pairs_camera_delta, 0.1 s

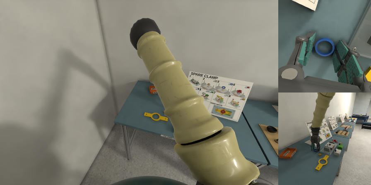R 284 113 942, 0 78 63, -30 60 -74, 50. Base. Camera 699, 0 -78 -63

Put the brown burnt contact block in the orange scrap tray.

position x=+0 y=-5 z=-5 rotation rx=+0.0 ry=+0.0 rz=+0.1 | base forward=+0 left=+0 turn_left=+0.0
